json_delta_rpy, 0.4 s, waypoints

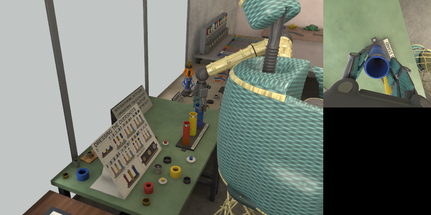R 579 -499 145, 1 0 -100, -86 50 0, 61. Base. Camera -237 1031 1064, 52 -71 -47, -81 -59 0

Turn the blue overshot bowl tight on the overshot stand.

{"arm": {"position": {"x": -2.6, "y": -1.6, "z": -1.1}, "rotation": {"roll": -0.6, "pitch": 0.7, "yaw": 27.1}}}
